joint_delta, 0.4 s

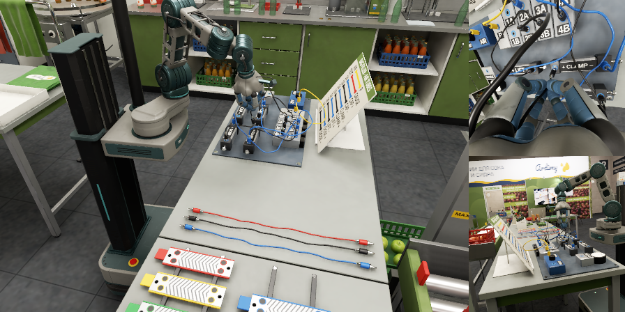R joints -70 106 11 106 -48 63 157, 444 92 1002, 10 35 -93, -85 -45 -26, 3, tips 0 -12 159, 10 0 160, 0 10 160, -8 0 160. Torso joints 568. Base. Camera 572 -1043 1584, -14 80 -59, 99 17 -1

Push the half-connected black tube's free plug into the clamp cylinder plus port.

R500500500500499500500497t500513493i479500488m500481488r521500487 B500500500
